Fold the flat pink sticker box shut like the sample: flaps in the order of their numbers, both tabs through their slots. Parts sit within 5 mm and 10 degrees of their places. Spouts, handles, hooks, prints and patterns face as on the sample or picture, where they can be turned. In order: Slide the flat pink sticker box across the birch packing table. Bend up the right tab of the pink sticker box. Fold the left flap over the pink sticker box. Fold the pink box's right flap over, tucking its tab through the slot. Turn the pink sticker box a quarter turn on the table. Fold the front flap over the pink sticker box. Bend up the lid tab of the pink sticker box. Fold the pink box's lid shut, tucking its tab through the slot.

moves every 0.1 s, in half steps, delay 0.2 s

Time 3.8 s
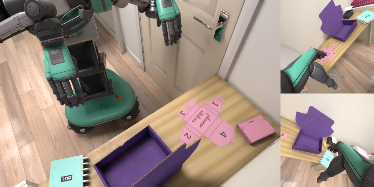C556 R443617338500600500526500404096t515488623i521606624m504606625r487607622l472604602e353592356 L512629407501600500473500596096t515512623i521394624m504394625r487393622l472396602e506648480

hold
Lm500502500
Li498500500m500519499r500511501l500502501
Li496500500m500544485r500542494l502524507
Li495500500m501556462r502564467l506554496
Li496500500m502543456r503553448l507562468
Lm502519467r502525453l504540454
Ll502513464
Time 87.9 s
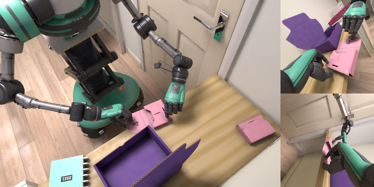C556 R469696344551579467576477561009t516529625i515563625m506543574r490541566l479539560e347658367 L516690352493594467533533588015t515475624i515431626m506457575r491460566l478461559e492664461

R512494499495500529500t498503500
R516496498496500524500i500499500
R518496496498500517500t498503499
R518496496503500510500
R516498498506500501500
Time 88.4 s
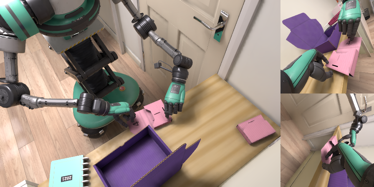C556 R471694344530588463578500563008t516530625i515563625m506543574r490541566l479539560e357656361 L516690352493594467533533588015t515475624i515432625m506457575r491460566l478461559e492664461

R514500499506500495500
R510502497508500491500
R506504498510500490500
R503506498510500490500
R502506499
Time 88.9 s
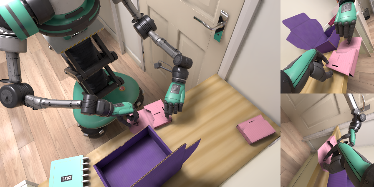C556 R474694344532589467578495562007t514531624i515563625m506543574r490541566l479539560e361656360 L516690352493594467533533588015t515475624i515432625m506457575r491460566l478461559e492664461

Rt501501500
Rt502500500
R503498500497498505500
R505482503488498514500
R505472516485500517500t502500500
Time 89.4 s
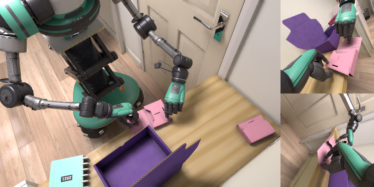C556 R474694344535589470578491562007t513531624i515563625m506543574r490541566l479539560e360657361 L516690352493594467533533588015t515475624i515432625m506457575r491460566l478461559e492664461

R498482542488502514500
R486498559488500507500t500499500
R473508557481498495500
R465512543473498485500
R462514530472498484500
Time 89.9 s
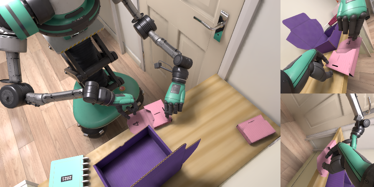C556 R472690352526587459578506563007t515531624i515563625m506543574r490541566l479539560e362656360 L516690352493594467533533588015t515475624i515432625m506457575r491460566l478461559e492664461

R469520519475498484500 Li501506499
R477532510480498485500
R487536505486498488500
R494522502
hold
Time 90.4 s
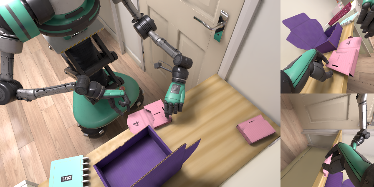C556 R465695358538572442578508562008t515530624i515563625m506543574r490541566l479539560e347658366 L516690352493594467533533588015t515475624i515432625m506457575r491460566l478461559e492664461

hold
R501514492500512500500t500498500i500503500
R500524484500522500500t500495500i500505500
R506520475
R509502470500506500500
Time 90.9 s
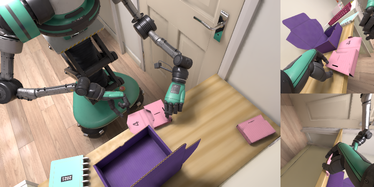C556 R464699357536570439581509558010t515529624i515564625m506543574r490541566l479539560e345659369 L516690352493594467533533588015t515475624i515432625m506457575r491460566l478461559e492664461

R508478478503502498500
R505456491503500495500
R513438500505500496500
R525432503506500501500
R546434507509500505500
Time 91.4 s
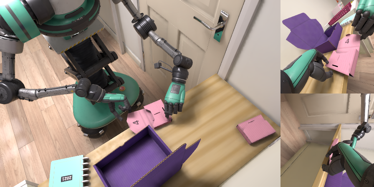C556 R466694352535571438584506554015t515525624i515568625m506543574r490541566l479539560e346660369 L516690352493594467533533588015t515475624i515432625m506457575r491460566l478461559e492664461

R565442508511500507500i499501500
R576460504508500507500
R578478500 Li501507499
R572500495
R562516492
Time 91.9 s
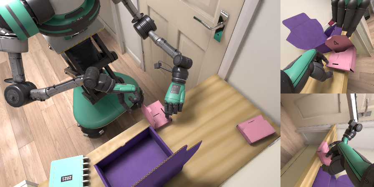C556 R480680354532576443584506554015t515525624i515568625m506543574r490541566l479539560e363660364 L516690352493594467533533588016t515475624i515430626m506457575r491460566l478461559e492664461

R549524487
R537526486 Li502509499
R524524489 L497512502i502509498
R513522495 L496510501
R506512498i500502500
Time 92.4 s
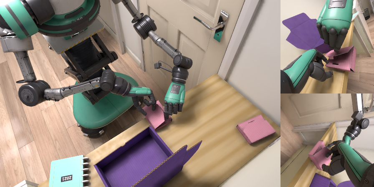C556 R493684351531576443584506554015t515525624i515568625m506543574r490541566l479539560e377660365 L516690352493594467533533588016t515475624i515430626m506457575r491460566l478461559e492664461

Li501508499
Li501507499
hold
Li501505499
L500512503i501504499
R502502499 Li500503500
Li500502500
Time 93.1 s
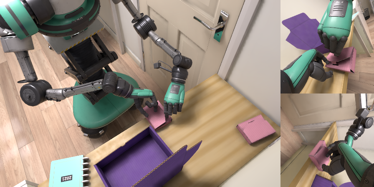C556 R494686351532576443584506554016t515525624i515569625m506543574r490541566l479539560e378660365 L515690352493594468533533588014t515475624i516435625m506457575r491460566l478461559e492664461

R502504499
R503506500 L498512501i500501500
R503508500
R503508500 Li500501500
Li500499500
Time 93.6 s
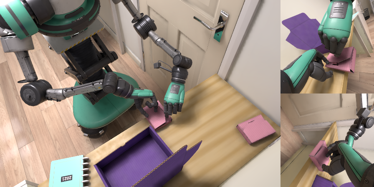C556 R495687351532576443584506554016t515525624i515569625m506543574r490541566l479539560e378661365 L515690352493594468533533588014t515475624i515435625m506457575r491460566l478461559e492664461

Ri499501501
hold
Li500499501
Li500498501
L497508500
Ri500500499 L497504500i500497501
L496500498
Ri501499499 L496496498
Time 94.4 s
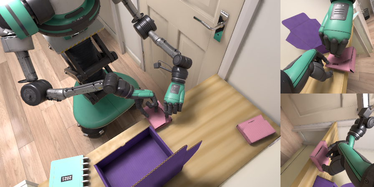C556 R495688351532576443584506554016t515525624i514569626m506543574r490541566l479539560e379661366 L515690352493594468533533588014t515475624i515434625m506457575r491460566l478461559e492664461

R500502500i501499500 Li499498500
L498496501
R501508502
R501510502
Li500501500
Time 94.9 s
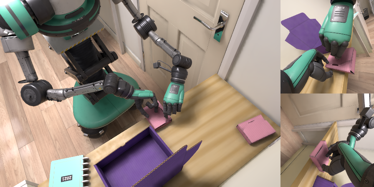C556 R495688351532576443584506554016t515525624i515569625m506543574r490541566l479539560e379661366 L514689352493595469534532589015t515475624i515431626m506457575r491460566l478461559e492664461

hold
hold
hold
Ri500501501
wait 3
Ri500502500
hold
Ri501503500 L502496503
R494492505 L513480510
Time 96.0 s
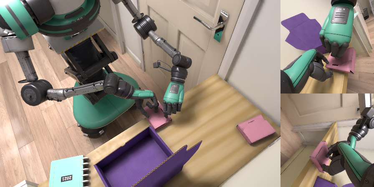C556 R495688351532576443584505555015t515525624i515567625m506543574r490541566l479539560e378661366 L514689352493595469534532589015t515475624i515432626m506457575r491460566l478461559e492664461

R485480514501502502500i501503501 L524464524
R478480540506502501500 L529454551
R472492565511500501500i499499500 L529456576
R473504577514500502500 L513462579500500500500
R480510569514500502500 L496470566
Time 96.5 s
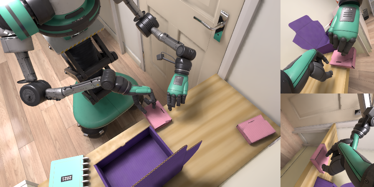C556 R492686357531578445584504554017t515525624i516570626m506543574r490541566l479539560e377662366 L519682359494595469534532589015t515475624i515432626m506457575r491460566l478461559e495663465

R495530539 L485476555
R511546504 L485480549
R525538470502500499500 L487484538
R533516451 L489488529
R533500444 L494494515
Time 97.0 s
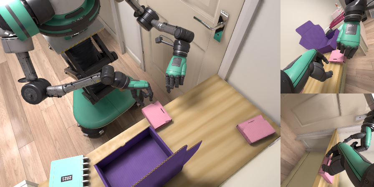C556 R490693367531582451584501554016t515525624i515569626m506543574r490541566l479539560e374665371 L518675375494595468534532589015t515475624i515432626m506457575r491460566l478461559e496665479

R524498453500500500500
R500492477 L500500500
R475484507
R448474531
R433464545
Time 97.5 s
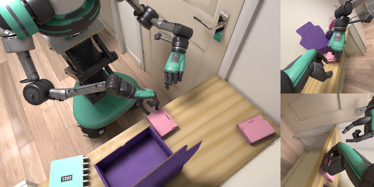C556 R495693357531582452584500554016t515525624i515569626m506543574r490541566l479539560e379662368 L517674378494595469534532589015t515475624i515432626m506457575r491460566l478461559e496666482

R425460551
R427462549
R439468542
R456476532
R476486518
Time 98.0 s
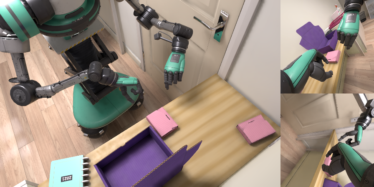C556 R478684369532582452584500554016t515525624i515569626m506543574r490541566l479539560e365663368 L517674378494595469534532589015t515475624i515432626m506457575r491460566l478461559e496666482

hold
hold
R500500500
hold
hold
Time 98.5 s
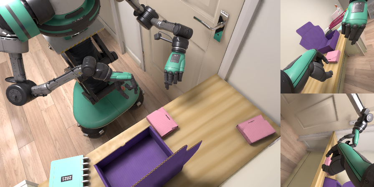C556 R473681372531582452584500554016t515525624i515569626m506543574r490541566l479539560e360663368 L517674378494595469534532589015t515475624i515432626m506457575r491460566l478461559e496666482

R498498501
hold
hold
hold
hold
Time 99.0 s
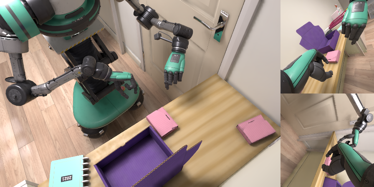C556 R473681372531582452584500554016t515525624i515569626m506543574r490541566l479539560e360663368 L517674378494595469534532589015t515475624i515432626m506457575r491460566l478461559e496666482

done
